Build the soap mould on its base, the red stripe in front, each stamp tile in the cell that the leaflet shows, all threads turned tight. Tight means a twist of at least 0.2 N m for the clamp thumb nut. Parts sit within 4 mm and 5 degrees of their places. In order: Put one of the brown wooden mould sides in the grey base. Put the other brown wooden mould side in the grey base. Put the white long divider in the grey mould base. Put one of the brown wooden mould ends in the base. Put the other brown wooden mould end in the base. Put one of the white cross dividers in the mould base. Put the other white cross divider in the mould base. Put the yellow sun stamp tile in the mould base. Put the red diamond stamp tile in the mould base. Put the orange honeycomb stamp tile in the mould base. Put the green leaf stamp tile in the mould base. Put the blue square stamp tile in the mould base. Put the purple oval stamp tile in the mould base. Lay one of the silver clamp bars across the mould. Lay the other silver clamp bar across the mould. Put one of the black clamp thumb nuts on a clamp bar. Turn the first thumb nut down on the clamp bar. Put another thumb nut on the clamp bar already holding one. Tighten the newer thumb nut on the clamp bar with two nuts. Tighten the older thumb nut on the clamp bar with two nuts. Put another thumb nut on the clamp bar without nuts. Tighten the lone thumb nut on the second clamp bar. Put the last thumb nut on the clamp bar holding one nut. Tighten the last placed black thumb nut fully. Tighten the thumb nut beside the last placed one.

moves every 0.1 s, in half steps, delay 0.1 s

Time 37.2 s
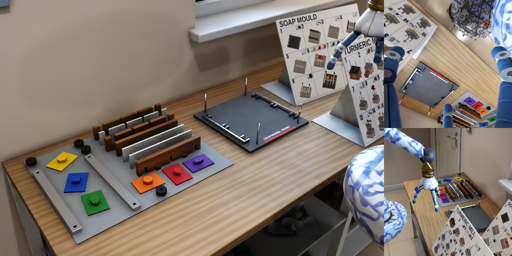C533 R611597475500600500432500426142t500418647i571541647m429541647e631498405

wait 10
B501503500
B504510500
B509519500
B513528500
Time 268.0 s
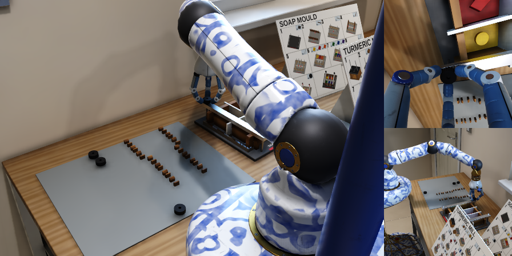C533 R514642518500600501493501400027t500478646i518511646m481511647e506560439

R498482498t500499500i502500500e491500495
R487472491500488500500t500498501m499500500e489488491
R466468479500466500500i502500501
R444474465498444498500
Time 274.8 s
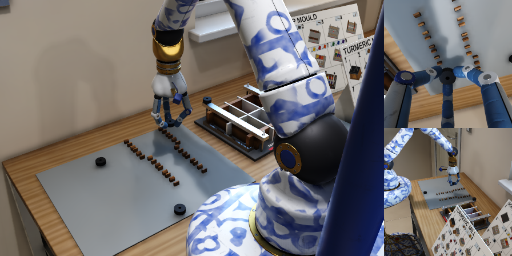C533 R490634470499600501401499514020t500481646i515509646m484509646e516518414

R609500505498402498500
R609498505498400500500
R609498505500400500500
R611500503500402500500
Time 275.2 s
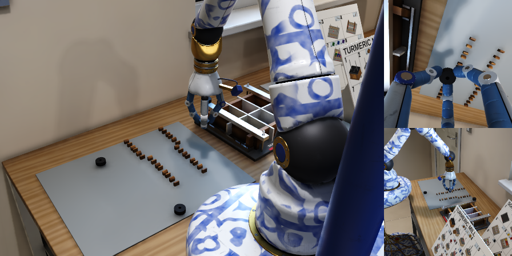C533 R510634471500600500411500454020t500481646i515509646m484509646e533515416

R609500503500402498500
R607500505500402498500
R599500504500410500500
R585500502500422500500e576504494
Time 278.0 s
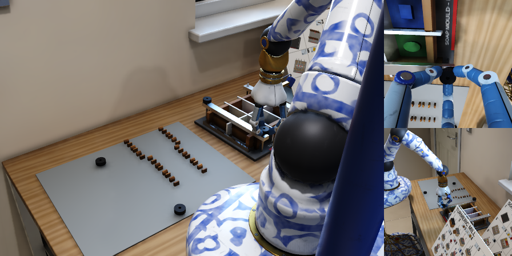C533 R552642473500600500521500402020t500481646i516509646m484509646e574522420

R500500500
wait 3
Ri485492492m514490492
hold
R500500500500502500500t500513494i484491491m516489491
R500500500500514500500t500520489i476486484m524485484
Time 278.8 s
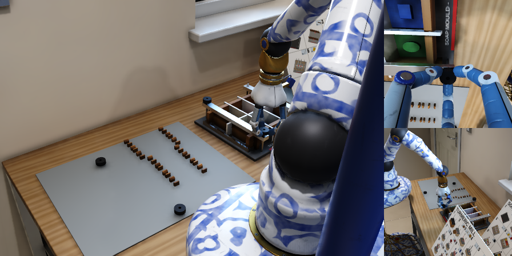C533 R552643473500600500521500402020t500482646i516509646m484509646e574522420

R500498502500530500500i475485483m525484483
R500498502500560500500
R500498502500588500500t500520489
R500498502500604500500
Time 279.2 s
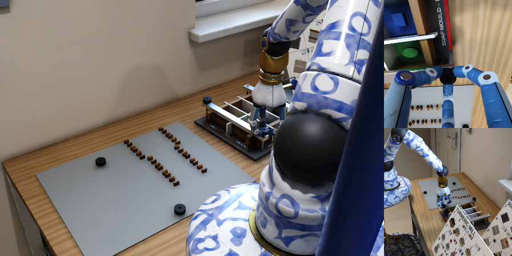C533 R552643473500600500505500400019t500482645i515509646m484509646e572521421

R500498502500608500500
R500498500500610498500
R500498500500610498500
R500498502500608500500
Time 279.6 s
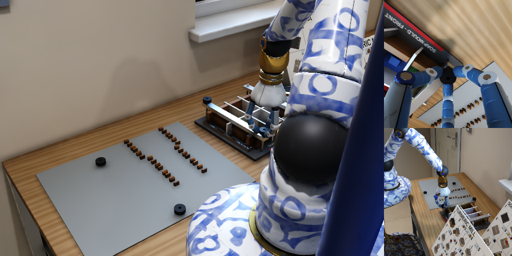C533 R552643473500600500429500430019t500482645i516509646m485509646e564518421

R500498500500608500500
R500498500500608500500
R500498500500608500500i474486483
R500498500500608500500
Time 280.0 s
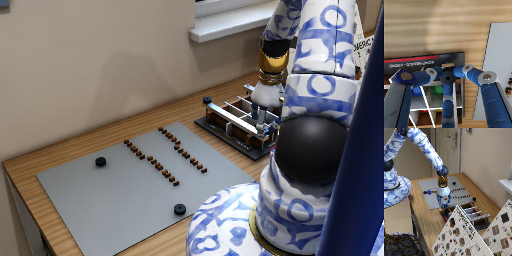C533 R552643473500600500400500502019t500482645i516509646m485509646e557517421

R500498500500610500500
R500498500500608500500
R500498500500608500500
R500498500500608500500
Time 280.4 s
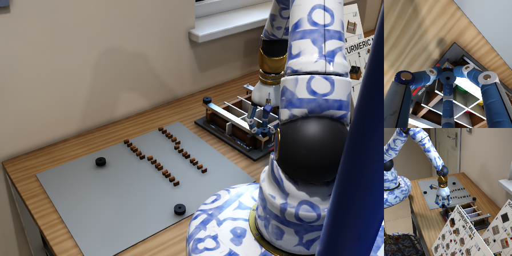C533 R552643473500600501431500572019t500482645i515509646m485509646e550517421

R500498500500608500500
R500498500500608500500
R500498500500608500500
R500498500500608500500
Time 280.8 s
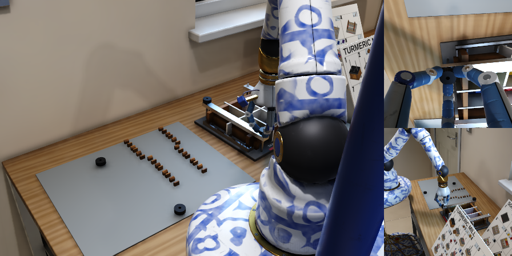C533 R552643473500600500503499600019t500482645i515509646m485509646e543517422

R500498500500608500500
R500498500500608500500
R500498500500608500500
R500498500500608500500
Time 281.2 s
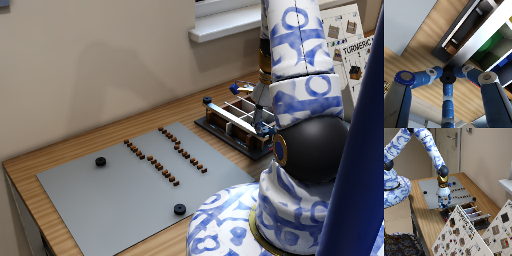C533 R552643473500600500566500575019t500482645i515509646m485509646e536518422

R500498500500610500500
R500498500500608500500
R500498500500608500500
R500498500500608500500
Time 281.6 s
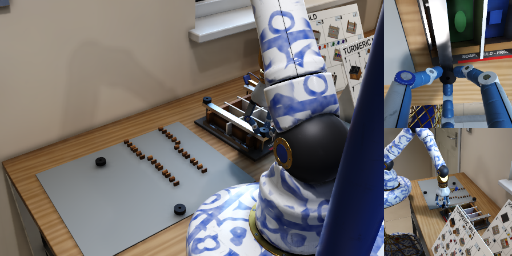C533 R552643473500600500600500505019t500482645i515509646m484509646e529520423

R500498500500608498500
R500498500500608498500
R500498500502608500500
R500498500502608500500
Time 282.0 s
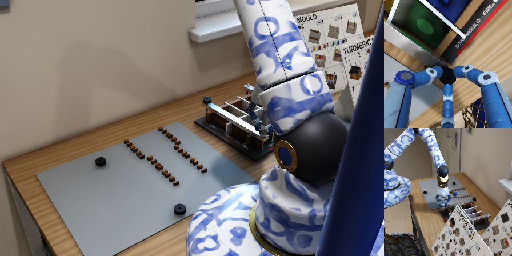C533 R552643473500600500567500426019t500482645i515509646m484509646e520524423

R500498500500610500500
R500498502500610500500
R500498502500608500500
R500498500500602500500
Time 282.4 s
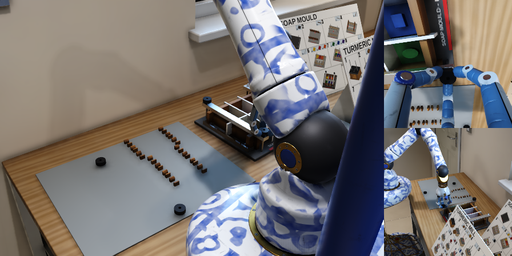C533 R552643473500600501494501400019t500482645i515509646m484509646e513528423

R500498500500596500500
R502498500498580500500t500511495i485491492m515490492e436562504
R502498500498554500500t500501500i498499500m502499500e404606507
R502498500500534498500t500499500i501500500m500501500e395654510
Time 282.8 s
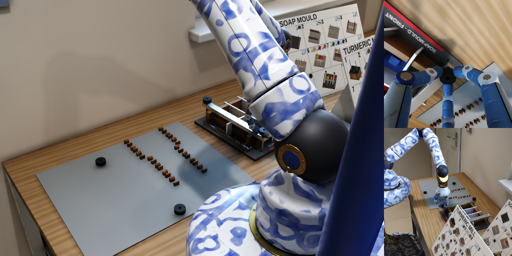C533 R552643473500600500432500427020t500482645i515509646m484509646e504536424

R500498502500520500500t500499499i501501499m499500499e416660508
R498498502502508500500t500498499i501501499m499500499e456602502
Rt500498500i501501499m498500499e488536501
Rt500497500i501501499m497501500
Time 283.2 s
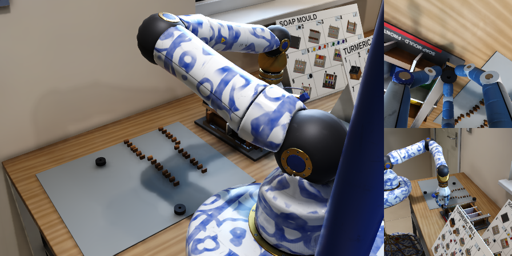C533 R552642473500600501420501439025t500480645i519511647m483510646e487563425

R500502500498500500500t500499500m498501500
hold
hold
R502500498500484500500
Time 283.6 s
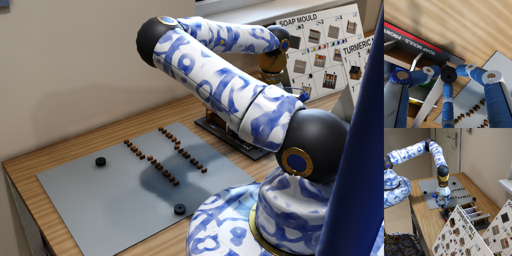C533 R552642473500600500420501440029t500478645i520512646m480511646e487564425

R502500498500464500500t500499501i501501501m498501500
R500500500500432500500t500498501i502501501e504490500
R500500500500406500500t500498501
R500498500500394500500e506484499
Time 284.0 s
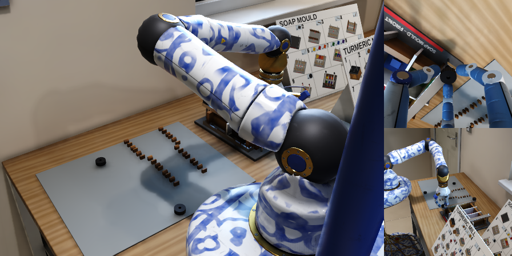C533 R552642473500600500439500421031t500477646i521512646m479512646e488562425

R500498500500392500500t500499500
R500500500500390500500t500499500e506482499
R500500500500390500500
R500498500500390500500e506480497
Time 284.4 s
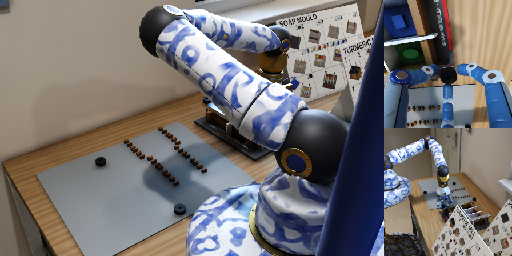C533 R552642473500600500503500400033t500476646i521513646m478512646e489558425

R500500500500390500500
R500500500500392500500
R502498500500392500500e508478497
R502498500500390500500
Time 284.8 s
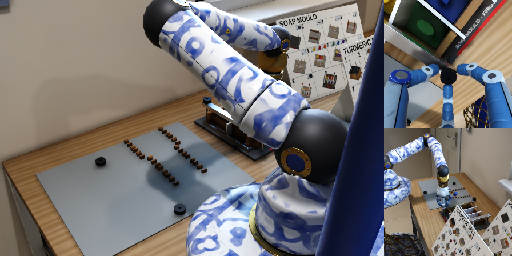C533 R552642473500600500580500440033t500475646i521513646m478512646e491553425

R500500500500390500500
R500500500500390500500e514474497
R500498500500392500500
R500500500500392500500e516476498
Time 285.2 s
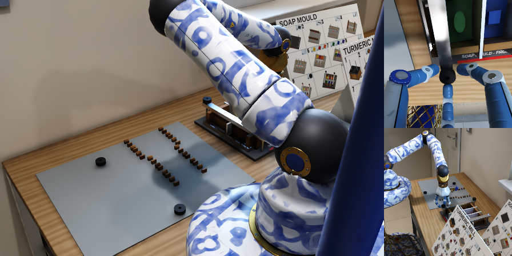C533 R552642473500600500599500515033t500475646i521513646m478512646e494548425

R500498500500390500500
R500500500500390500500e518472498
R500500500500390500500
R500500500500392500500
